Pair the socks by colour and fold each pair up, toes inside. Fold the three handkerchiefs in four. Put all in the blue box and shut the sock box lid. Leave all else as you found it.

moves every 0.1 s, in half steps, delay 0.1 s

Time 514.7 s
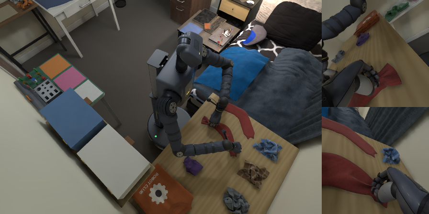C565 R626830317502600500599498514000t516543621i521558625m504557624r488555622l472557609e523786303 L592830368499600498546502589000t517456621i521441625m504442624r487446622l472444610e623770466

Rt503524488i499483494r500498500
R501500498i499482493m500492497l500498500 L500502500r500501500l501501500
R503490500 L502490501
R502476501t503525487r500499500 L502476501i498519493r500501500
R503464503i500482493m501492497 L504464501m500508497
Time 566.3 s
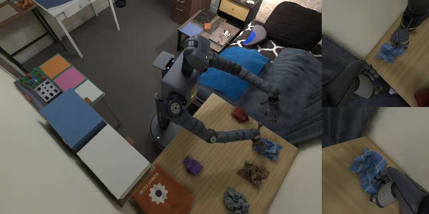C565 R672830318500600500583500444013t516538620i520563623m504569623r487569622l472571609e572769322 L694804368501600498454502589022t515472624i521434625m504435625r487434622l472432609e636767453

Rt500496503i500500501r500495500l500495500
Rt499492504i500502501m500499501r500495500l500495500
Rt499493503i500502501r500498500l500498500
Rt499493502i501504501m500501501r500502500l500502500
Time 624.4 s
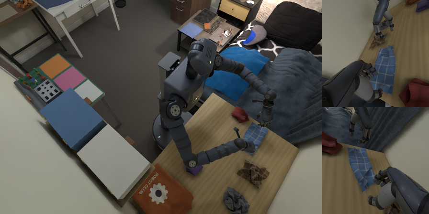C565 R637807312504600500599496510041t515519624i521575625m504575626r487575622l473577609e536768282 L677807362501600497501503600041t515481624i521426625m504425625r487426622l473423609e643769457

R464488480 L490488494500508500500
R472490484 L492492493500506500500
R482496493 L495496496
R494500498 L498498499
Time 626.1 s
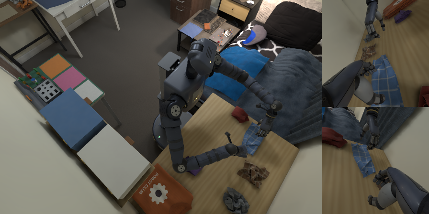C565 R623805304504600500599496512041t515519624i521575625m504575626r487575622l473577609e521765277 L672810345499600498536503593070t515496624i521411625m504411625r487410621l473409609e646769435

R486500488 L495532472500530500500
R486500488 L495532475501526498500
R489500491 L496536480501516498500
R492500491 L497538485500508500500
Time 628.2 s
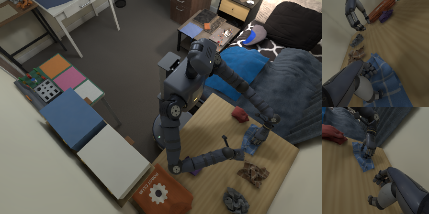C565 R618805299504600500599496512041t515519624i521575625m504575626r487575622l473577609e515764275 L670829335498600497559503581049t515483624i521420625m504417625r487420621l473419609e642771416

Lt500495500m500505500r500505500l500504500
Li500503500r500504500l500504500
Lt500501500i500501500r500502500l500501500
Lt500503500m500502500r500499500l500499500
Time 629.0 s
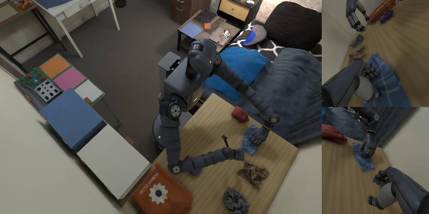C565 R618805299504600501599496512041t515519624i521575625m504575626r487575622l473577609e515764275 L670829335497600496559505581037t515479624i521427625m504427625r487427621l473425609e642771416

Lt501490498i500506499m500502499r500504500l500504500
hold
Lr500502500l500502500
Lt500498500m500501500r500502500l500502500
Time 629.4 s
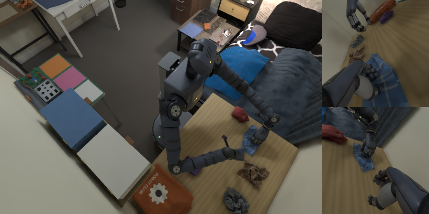C565 R618805299504600501599496512041t515519624i521575625m504575626r487575622l473577609e515764275 L670830335497600495559506581024t515469622i521433624m504429624r487432621l472430609e642771416

Lt500501501l500502500
Lt500503502i500499501m500500501
Lt500503501m500500501r500501500l500501500
L500504500t500499500i500502500m500502500r500502500l500502500
Lt500498500m500503500r500503500
L502506501t500495499i500504499m500503499l500502500
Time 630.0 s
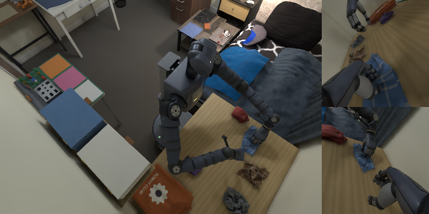C565 R618805299504600500599496512041t515519624i521575625m504575626r487575622l473577609e515764275 L670830335497600495559506581022t515469623i521434625m504430625r487435621l472433609e642771416

Lt501495499i500503499
L498506499499500502500t500495499i500503500m500502500r500501500l500502500
L500504497
L500504500499500502500m500502500r500501500
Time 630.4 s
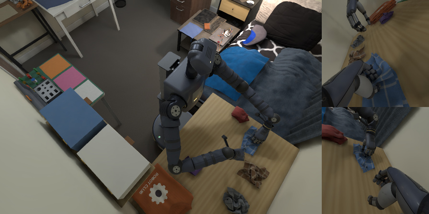C565 R618805299504600500599496512041t515519624i521575625m504575626r487575622l473577609e515764275 L670830335496600495559507581015t515465622i521437624m504433625r487437621l472435609e642771416

Lt500498500i500502500m500502500r500502500l500502500
L500504500499500502500t500498500m500502500
Lt501498500i500502499m500502500r500502500
Lt500497500i500502499m500502500r500502500l500502500
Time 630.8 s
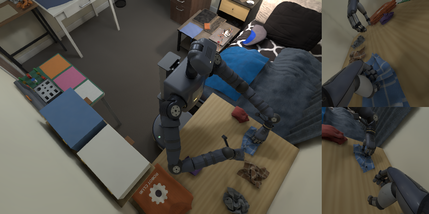C565 R618805300504600500599496512041t515519624i521575625m504575626r487575622l473577609e515764275 L670830335495600494559508581011t515463622i521439624m504435625r487439621l472437609e641771416

hold
Li500502500
Lt500498500m500501500r500501500
Ll500501500
Lt500497500i500503500m500502500r500502500
L500504500l500502500
Lr500502500
Lt501496499i499504499m500502500r500502500l501502500
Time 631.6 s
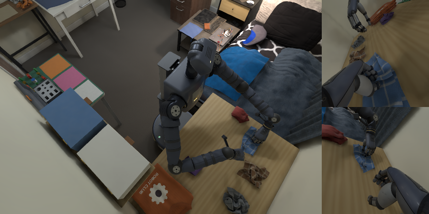C565 R618805300504600500599496512041t515519624i521575625m504575626r487575622l473577609e515764275 L670830335495600494559508581006t515461623i521441625m504438625r487442621l472440609e641771416

Lr500502500
Lt500495499r500502500
Li500504499m500502499l500501500
hold
Li500505499r500502500l500501500
Lt501495498m500502500l500501500
Lt501492497i500506498
Lt502482493i500511496m500505499l500501500
Lt503473486i499516493m500508496
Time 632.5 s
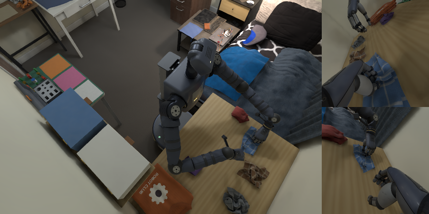C565 R618805299504600500599496512041t515519624i521575625m504575626r487575622l473577609e515764275 L670830335495600494559508581004t516460623i521442625m504441625r487445622l473443609e641771416

Lt503473486i499516493
Lm501507497r500501500
L500496503
L500486503i499517494l500501500
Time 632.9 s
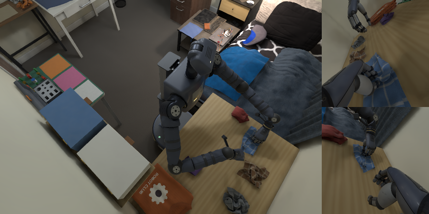C565 R618805299504600501599496512041t515519624i521575625m504575626r487575622l473577609e515764275 L670829335495600493559508581000t516457622i521443625m505443624r487446622l473444609e642771416

L502476501i498517493r500501500
L500468500t503474487m500507497
R500500500 L500462500l500501500
L500458500i501518493
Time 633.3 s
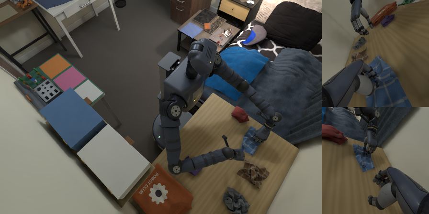C565 R618805299504600501599496512041t515519624i521575625m504575626r487575622l473577609e515764275 L670824335495600494559508581000t515457622i519443625m505443624r487447622l472445609e642771417

L500454500r500501500
L500452500t504474486m500507497
L500452500m500508497l500501500e515482510
L500452500501500498500t503473486i498519492
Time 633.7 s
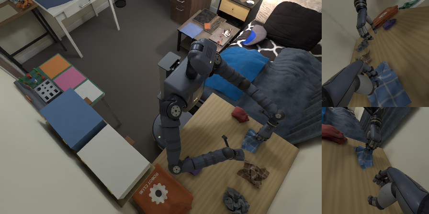C565 R618805299504600501599496512041t515519624i521575625m504575626r487575622l473577609e515764275 L670814335495600494559508581000t516457622i522443625m505443624r487447622l472446609e644768419

L498452499r500501500
L498452499503500500500
L500454500
L500458500
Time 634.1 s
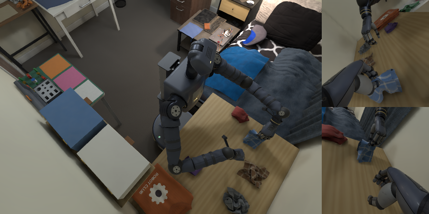C565 R618805299504600501599496512041t515519624i521575625m504575626r487575622l473577609e515764275 L670803335496600495559506581000t516457623i522443625m504444624r487448622l472446609e647765421

L500462500501500498500
L500464500
L500470500
L498476499
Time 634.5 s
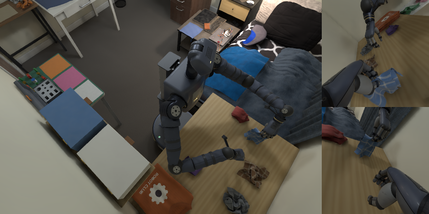C565 R618805299504600501599496512041t515519624i521575625m504575626r487575622l473577609e515764275 L670795335497600496559505581000t516457623i522443625m504443625r487448622l472446609e649762421

L500486500
hold
hold
hold
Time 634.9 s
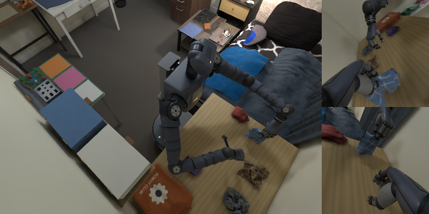C565 R618805299504600501599496512041t515519624i521575625m504575626r487575622l473577609e515764275 L670793335497600496559505581000t516457623i522443625m504443625r487448622l472446609e650760421

hold
hold
hold
L498500499501500498500
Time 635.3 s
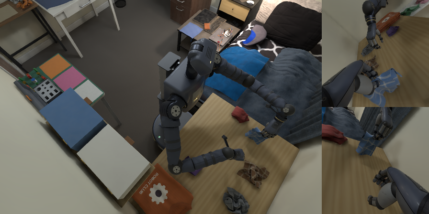C565 R618805299504600501599496512041t515519624i521575625m504575626r487575622l473577609e515764275 L670793335497600496559505581000t516457623i522443625m504443625r487448622l472446609e650760421

hold
hold
hold
hold
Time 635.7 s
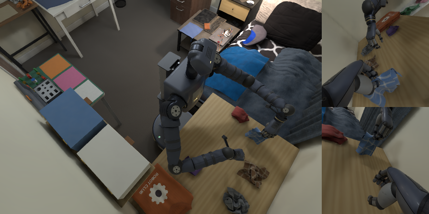C565 R618805299504600501599496512041t515519624i521575625m504575626r487575622l473577609e515764275 L670793335498600496559504581000t516457623i522443625m504443625r487448622l472446609e650760421

hold
hold
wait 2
L504498498499496502500
L509498492499490502500
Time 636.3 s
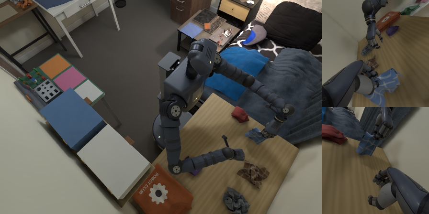C565 R618805299504600501599496512041t515519624i521575625m504575626r487575622l473577609e515764275 L670793335498600496558505581000t516457623i522443625m504443625r487448622l472446609e650760421

L510500488497484500500
L513498485497482500500
L516498485497480500500
L518498482497478500500
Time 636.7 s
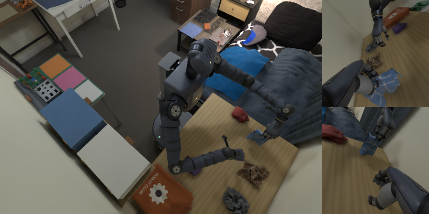C565 R618805299504600501599496512041t515519624i521575625m504575626r487575622l473577609e515764275 L673793332497600494548506587000t516457623i522443625m504443625r487448622l472446609e649761420

L517500480497476500500
L518498479496476499500
L520498477496474499500
L522498477497472500500
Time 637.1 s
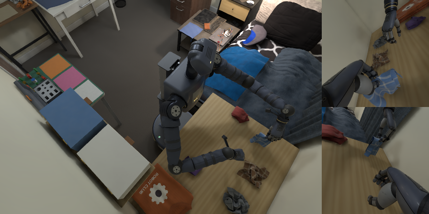C565 R618805299504600501599496512041t515519624i521575625m504575626r487575622l473577609e515764275 L678792326499600491529509595000t516457623i522443626m504443625r487448622l472446609e649761419

L522498477497472500500
L522498477496472499500
L521498479494472500500
L520498477494472500500
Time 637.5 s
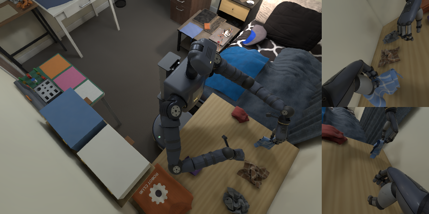C565 R618805299504600501599496512041t515519624i521575625m504575626r487575622l473577609e515764275 L683792321500599488508512599000t516457623i522443626m504443625r487448622l472446609e648762418

L520498477496472499500
L520500477496474499500
L520498480497476500500
L518498482497478500500
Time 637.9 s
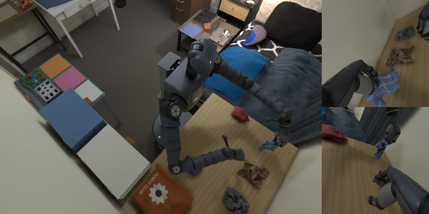C565 R618805299504600501599496512041t515519624i521575625m504575626r487575622l473577609e515764275 L687792316502599486488515598000t516457623i522443626m504443625r487448622l472446609e647762415

L514498483496480499500
L513500485498482499500
L512500489498484499500
L509500489497486500500
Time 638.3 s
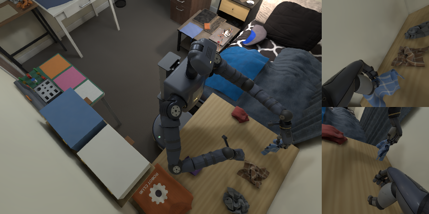C565 R618805299504600500599496512041t515519624i521575625m504575626r487575622l473577609e515764275 L690792313505599485476516596000t516457623i522443626m504443625r487448622l472446609e647762413

L504506495497490500500e502500501
L502512501498494499500
L500516503497494497500
L497518503496494499500
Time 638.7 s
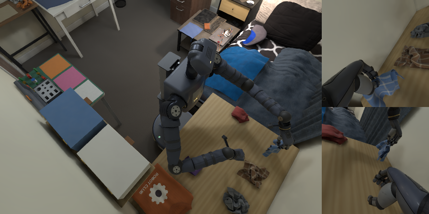C565 R618805299504600501599496512041t515519624i521575625m504575626r487575622l473577609e515764275 L691793312506598483469518593000t516457623i522443626m504443625r487448622l472446609e647762413

L496518505496494499500
L498520506497494497500
L499514504498496499500
hold
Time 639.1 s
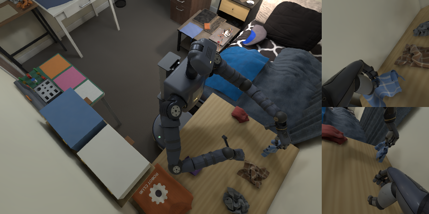C565 R618805299504600501599496512041t515519624i521575625m504575626r487575622l473577609e515764275 L691798313508598481465521591000t516457623i522443626m504443625r487448622l472446609e645766416

hold
hold
hold
L499510504497496500500
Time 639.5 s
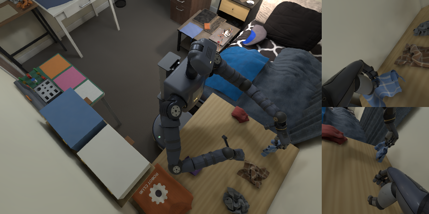C565 R618805299504600501599496512041t515519624i521575625m504575626r487575622l473577609e515764275 L691798313508598481465521591000t516457623i522443626m504443625r487448622l472446609e645766416

L496522507496492499500
L495526512494492498500
L494524513494496498500
L493524515494498498500
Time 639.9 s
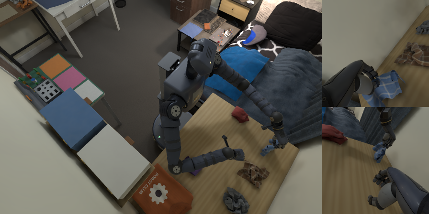C565 R618805299504600501599496512041t515519624i521575625m504575626r487575622l473577609e515764275 L690803315510597477461525589000t516457623i522443626m504443625r487448622l472446609e643771420

L491524516494498498500
L490526521494500498500
L490526523493500496500
L489524525493500496500
